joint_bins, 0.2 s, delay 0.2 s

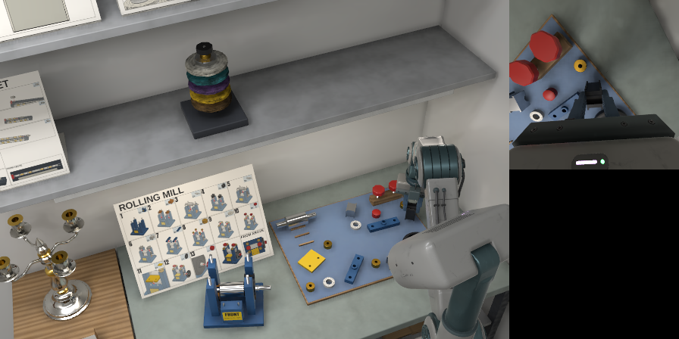R joints 19 49 -8 85 9 47 6, 598 -242 66, 0 0 -100, -59 -81 0, 29. Torso joints 579. Base. Camera -442 552 1417, 71 -20 -68, -33 -94 -6

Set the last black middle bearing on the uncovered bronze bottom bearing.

114 111 129 150 126 122 137 43 128 128 128 128
